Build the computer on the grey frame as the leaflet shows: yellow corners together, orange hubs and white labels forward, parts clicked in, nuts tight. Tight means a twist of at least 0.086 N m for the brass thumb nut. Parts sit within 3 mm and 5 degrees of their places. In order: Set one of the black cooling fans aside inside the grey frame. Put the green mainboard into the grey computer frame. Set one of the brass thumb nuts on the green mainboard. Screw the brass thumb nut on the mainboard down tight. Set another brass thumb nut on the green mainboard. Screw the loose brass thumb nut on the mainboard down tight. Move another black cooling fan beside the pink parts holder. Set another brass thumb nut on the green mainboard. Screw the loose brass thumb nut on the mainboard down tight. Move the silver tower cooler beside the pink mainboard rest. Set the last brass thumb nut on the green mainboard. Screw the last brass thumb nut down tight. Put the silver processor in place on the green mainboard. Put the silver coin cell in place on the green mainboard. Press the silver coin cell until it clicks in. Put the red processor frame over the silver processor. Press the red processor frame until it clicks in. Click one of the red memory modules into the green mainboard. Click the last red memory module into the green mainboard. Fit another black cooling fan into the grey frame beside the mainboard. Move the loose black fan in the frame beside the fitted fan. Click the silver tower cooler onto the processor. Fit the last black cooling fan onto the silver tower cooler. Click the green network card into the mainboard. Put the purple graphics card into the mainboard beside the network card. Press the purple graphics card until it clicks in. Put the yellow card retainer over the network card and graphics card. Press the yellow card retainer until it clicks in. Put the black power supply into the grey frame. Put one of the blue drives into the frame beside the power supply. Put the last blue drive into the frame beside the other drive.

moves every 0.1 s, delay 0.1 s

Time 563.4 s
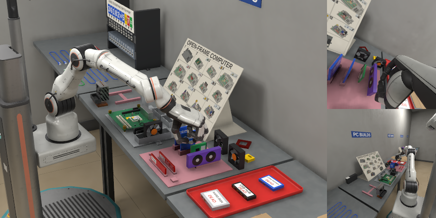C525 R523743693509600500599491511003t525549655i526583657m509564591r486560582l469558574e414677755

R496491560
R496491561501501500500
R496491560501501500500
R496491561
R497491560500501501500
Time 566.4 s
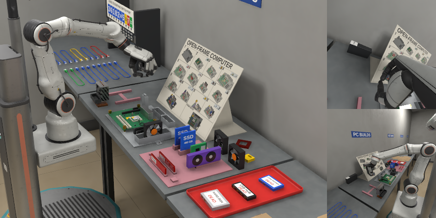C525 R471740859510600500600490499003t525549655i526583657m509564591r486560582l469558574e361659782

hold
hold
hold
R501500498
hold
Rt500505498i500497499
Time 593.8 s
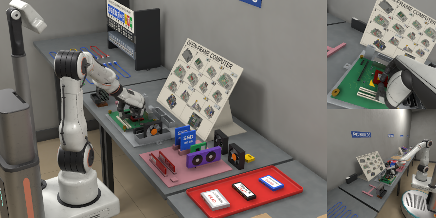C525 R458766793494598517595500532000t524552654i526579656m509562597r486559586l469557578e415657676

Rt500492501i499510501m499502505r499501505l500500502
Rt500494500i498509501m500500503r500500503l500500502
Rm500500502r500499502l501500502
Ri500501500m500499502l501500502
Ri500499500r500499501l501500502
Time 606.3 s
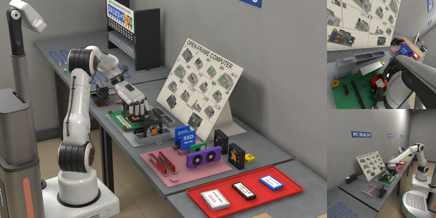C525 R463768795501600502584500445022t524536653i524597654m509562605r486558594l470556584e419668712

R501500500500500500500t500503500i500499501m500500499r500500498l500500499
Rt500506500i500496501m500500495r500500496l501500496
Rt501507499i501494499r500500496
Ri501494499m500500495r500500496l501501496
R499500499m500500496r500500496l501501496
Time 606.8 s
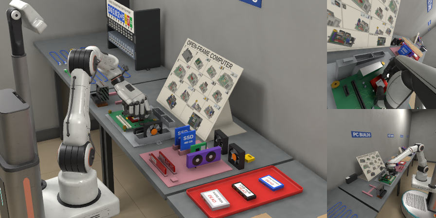C525 R464768795502600502584500445015t524542653i524594654m509562601r486557590l470556581e419668711

Ri500497500m500500496r499500496
R500495499t500498501i500501501m500500496r499501496l500501497
R500487499i500501501m500500496r500501496l500501497
R500479499t499495502i499505502m500500509r500500504l500499504
R500475499t499494501i499506502m500499510
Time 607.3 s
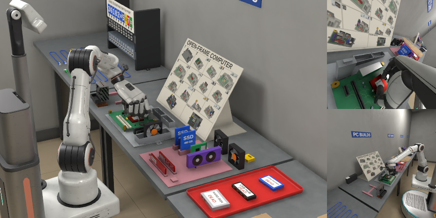C525 R463765795501600502584500446013t525543653i525591655m509562594r486558584l470558576e419667711

R500479499m500501509l500499504
Rm500501503r500500503l500500502
Rr500500503l500500502
R500499499r500500503l500500502
Rr500500503l501500503
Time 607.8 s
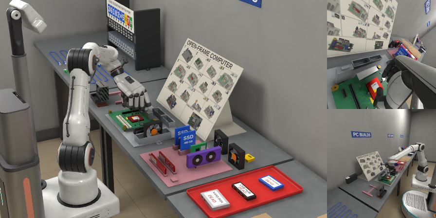C525 R463758795501600502584500445022t524536654i524597657m509562605r486557591l469556581e418666709

R501499499
R501497499
R501492499
R500492499
R500496499
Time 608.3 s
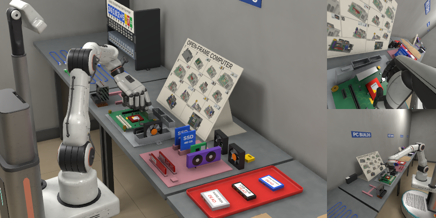C525 R464756795501600502584500446022t524536654i524597657m509562605r486557594l470556584e419666708

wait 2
Rt500500501i500500501
Rt500495508i498507510
Rt500479519i497525520
Rt501462520i498541517
Rt500458511i500535508
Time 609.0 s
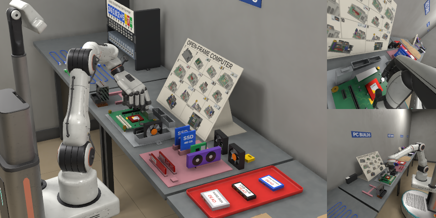C525 R464755795501600502584500445035t524529665i521609670m509562605r486557594l470556584e419666708

Rt498472502i501523499
hold
Rt498495499
hold
hold
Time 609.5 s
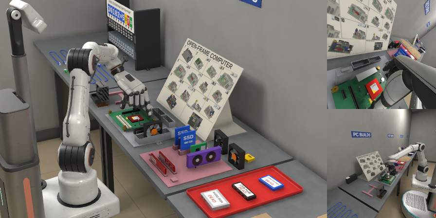C525 R464755795501600502584500445096t522486676i522645677m509562605r486557594l470556584e419666708

hold
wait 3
R500487499
R501477496
R507475479500503500500
R514480461500506500500
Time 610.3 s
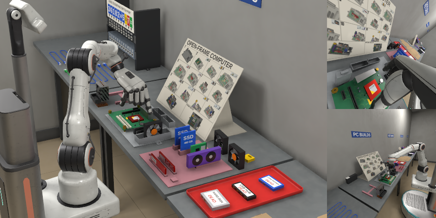C525 R464750794501600502584500445098t521484675i522645677m509562605r486557594l470556584e418665707

R517483451500507500500
R518484447500508500500
R518485447499509500500
R519485446498509500500
R520486445498508500500
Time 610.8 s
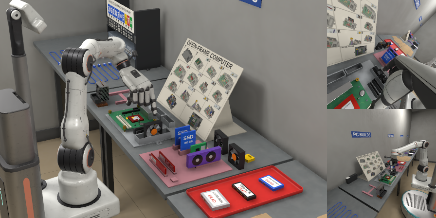C525 R473741770501600503576501435098t521484675i522645677m509562605r486557594l470556584e418659687

R519489446498508500500
R520493445498509500500
R520497445499509500500
R520502445498509500500
R519505445498509499500
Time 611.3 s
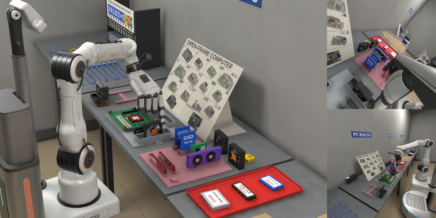C525 R484736740500600503565502424098t521484675i522645677m509562605r486557594l470556584e413657668

R519508445498508499500
R519508446498508500500
R520509446498509500500
R519510447498508499500
R515513457498507499500
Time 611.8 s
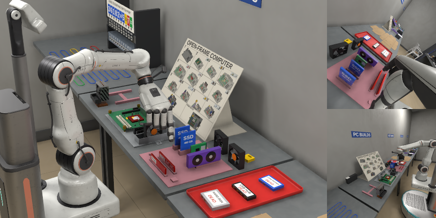C525 R495740710500600502552502415098t521484675i522645677m509562605r486557594l470556584e404658660

R511516467498506499500
R507517482
R503515493
R501509499
hold
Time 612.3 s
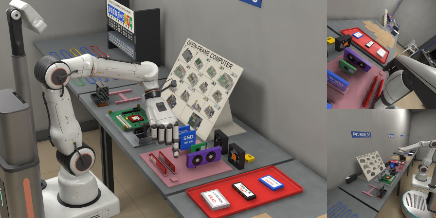C525 R500748696500600501545501411098t521484675i522645677m509562605r486557594l470556584e402658660

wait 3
R500500500
hold
R499500500
hold
R500500500
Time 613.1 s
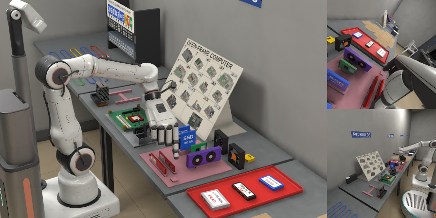C525 R500749696501600500545500411098t521484675i522645677m509562605r486557594l470556584e402658661

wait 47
R500501499
R500509499
R500519499
R500526499500501500500
R500528500
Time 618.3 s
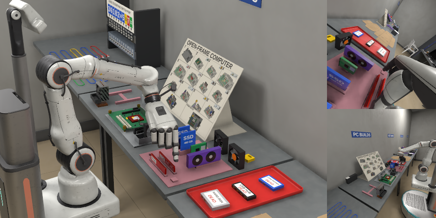C525 R500753696501600500545500411098t521484675i522645677m509562605r486557594l470556584e403658661

R501522500
R500514499
R500507499
hold
hold
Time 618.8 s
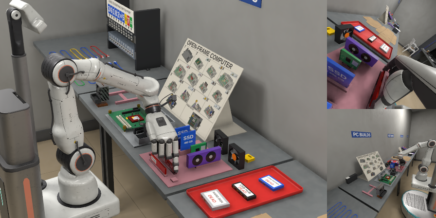C525 R500764696501600500545500410098t521484675i522645677m509562605r486557594l470556584e407657664

Rt500511503i500494502r500500499
Rt500529506i500476505m500500496r500500496l500500497
Rt501546506i501458505
Rt502552506i502452504m500500495r500500496l501501496
Ri502454504m500500495r500500496l501501496
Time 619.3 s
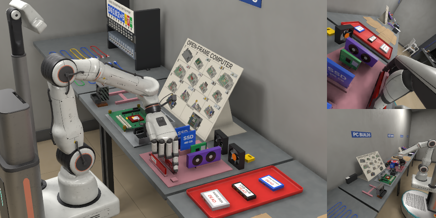C525 R501763696501600500545500411093t521487676i521640679m509562602r486557590l470556582e407657664

Rt501551504i502456503r500500496
Rm500500496r500501496l500501497
Rm500500496r500501496l500501497
hold
R500500500500500500500i502455503m500500496r499501496l500501497
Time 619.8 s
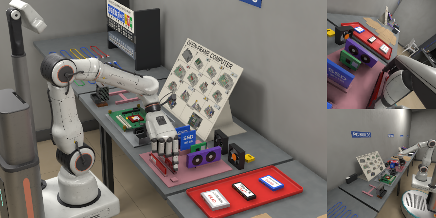C525 R501763696502600500545499411091t521489677i521640679m509562595r486558584l470558576e406658664

Ri502455503m500500496l500501497
hold
Rm500502498r500502498
Rt501541504i501463503m500501499
Rt500517503i500485503r500501500
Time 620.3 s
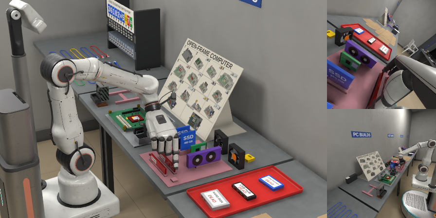C525 R501761696502600499545498411089t521490677i522638679m509564590r486559580l469559573e406658664

Rt500499500i500501500m500499501r500499501
Ri500503499m500499501
Rt500501500i500503499
Rt500501500i500502499
Rt501500500i500503499
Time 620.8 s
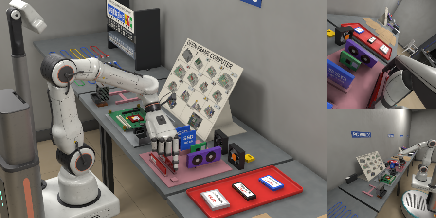C525 R501762696502600500545499411093t521486676i521640679m509563590r486559581l469559573e406658664

hold
hold
Rt500501500i501504499
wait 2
Rl499500500
Ri500502499
hold
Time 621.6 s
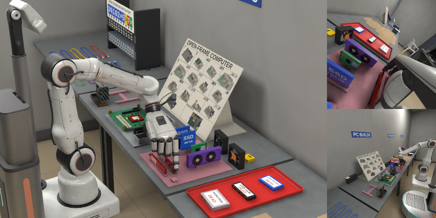C525 R501763696502600500545499410095t521486675i522642678m509563590r486559581l468559573e406658664

Rl501500500
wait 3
Rt499501500
Ri499504498
hold
Rt500503500
Rt501505501
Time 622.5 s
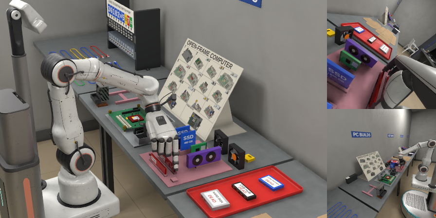C525 R501763696502600500545499410094t521487675i521641678m509563590r486559581l469559573e406658664

hold
hold
Ri500504498
hold
hold
Ri500505498
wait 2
Ri501504498
hold
Ri500504498
Rt500503501i500504498
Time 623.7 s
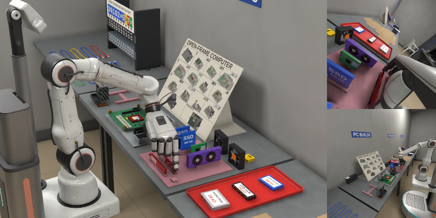C525 R501763696502600500545499411093t521488675i522642678m509563590r486559581l469559573e406658664

Ri500504498
Ri500504498
Ri500504498
Ri500504498
Ri500504498
hold
Ri499503498
Ri499503498
Ri499503498
Ri500503498
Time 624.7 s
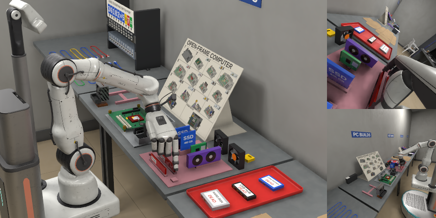C525 R501763696502600500545499411093t521488676i521642678m509563590r486559581l469559573e406658664

Ri500503498
Ri500503498
Ri500503498
Ri500502498
hold
hold
Ri501502498
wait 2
Ri500500501
Rt499503500
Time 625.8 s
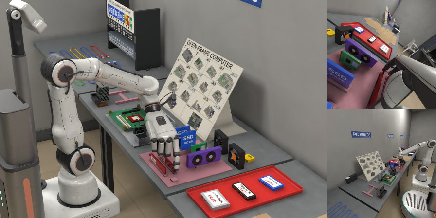C525 R500763696502600500545499411093t521489676i522643677m509563590r486559581l469559573e406658664

hold
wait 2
Rt500502501
Ri499498500
hold
R500498499
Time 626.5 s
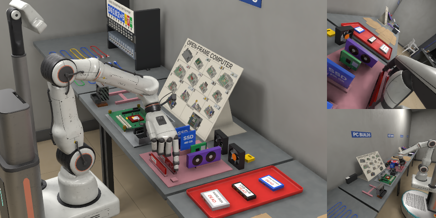C525 R501763696502600500545499410092t521489676i521642678m509563590r486559581l469559573e406658664

R500492499501500501500t501502500
R499484499i500497500
R499476499i501494501
R499472500i501492502
R499477500i501487503
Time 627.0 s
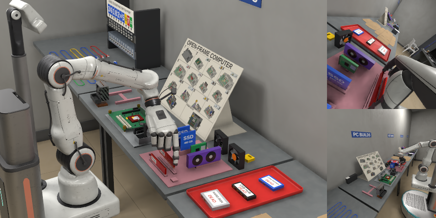C525 R500755696501600501545500411091t521489675i522640678m509563590r486559581l469559573e404658662

R499485500i500486503
R500494499i500487502
hold
R500500500
hold
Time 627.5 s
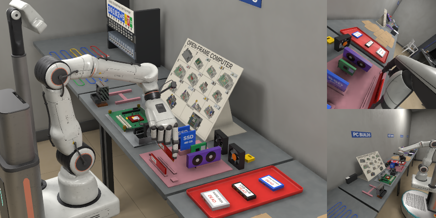C525 R500749695501600501545500410092t522485674i522634679m509563590r486559581l469559573e402658660

Ri501490502
hold
Rt499507502
Ri500491501
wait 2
Ri500491501
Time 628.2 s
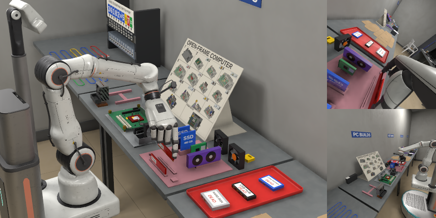C525 R500749696501600501545500410093t521483674i522633680m509563590r486559581l469559573e402658660

hold
Ri499490502
hold
Ri500492501
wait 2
Ri500492501
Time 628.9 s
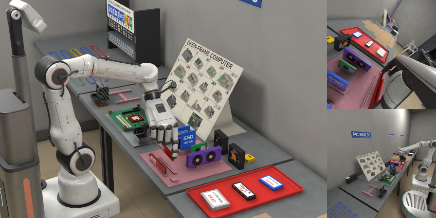C525 R500749696501600501545500410093t521483674i522633680m509563590r486559581l469559573e402658660

Ri500491501
hold
hold
Ri500490502
hold
Ri500491501
Rt499508502i500492501
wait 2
Ri501492501
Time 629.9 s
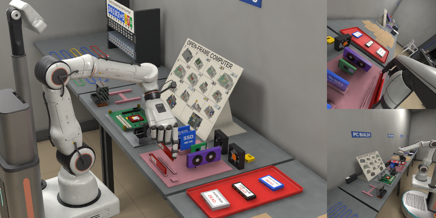C525 R500749696501600501545500410093t520483674i522633680m509563590r486559581l469559573e402658660

hold
Rt500508502
Ri500491501
Rt501508502
hold
Ri500491502
hold
Ri500492501
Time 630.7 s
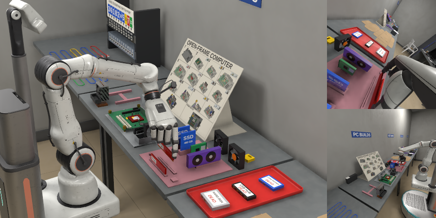C525 R500749696501600501545500410093t520483674i522633680m509563590r486559581l469559573e402658660

hold
hold
hold
Ri500491501
hold
hold
Ri500492501
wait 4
R502502500
R505506501
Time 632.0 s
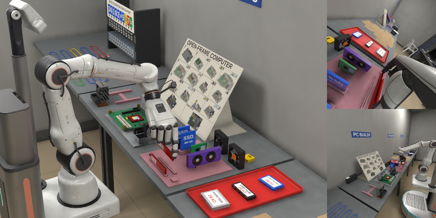C525 R500749696501600501545500410093t521483674i522633680m509563590r486559581l469559573e402658660

R505511502
R503516501
R501522500
R501526500
R500523500
